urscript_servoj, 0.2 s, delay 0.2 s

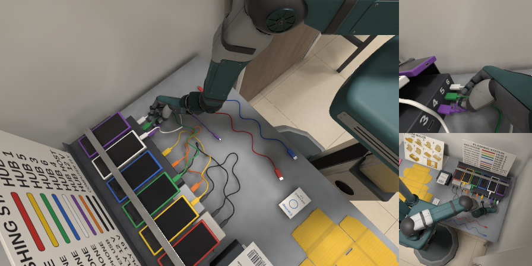R joints -45 82 88 -51 71, 491 481 33, 2 83 -56, 99 -8 -7, 4, tips 15 33 124, 16 60 125, 6 43 75. Torso joints 814. Base. Camera 152 502 719, 27 -16 -95, -64 -77 -5
servoj([-0.7833, 1.4309, 1.5366, -0.8867, 1.2453])
rq_move(245)
set_thumb([0.015, 0.033, 0.124])
set_index([0.016, 0.060, 0.125])
set_middle([0.006, 0.043, 0.075])
set_torso([0.814])
set_base([0.000, 0.000, 0.0000])

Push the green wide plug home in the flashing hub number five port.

servoj([-0.7850, 1.4380, 1.5279, -0.8852, 1.2463])
rq_move(238)
set_thumb([0.014, 0.032, 0.125])
set_index([0.015, 0.063, 0.125])
set_middle([0.006, 0.044, 0.075])
